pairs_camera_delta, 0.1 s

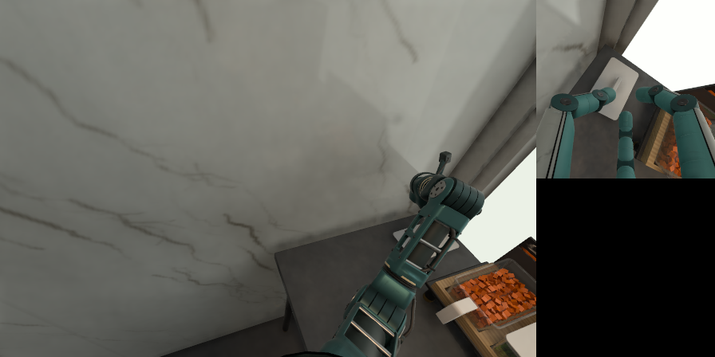R 459 74 657, 62 35 70, 38 65 -66, 30, tips 0 -23 152, 20 12 152, -20 12 152. Base. Camera 1593, 0 -71 -71

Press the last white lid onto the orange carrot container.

position x=+20 y=+26 z=+30 rotation rx=+0.0 ry=+0.7 rz=+1.4 grip=+1 thumb thumb_x=+0 thumb_y=+0 thumb_z=+0 index index_x=+0 index_y=+0 index_z=+0 middle middle_x=+0 middle_y=+0 middle_z=+0
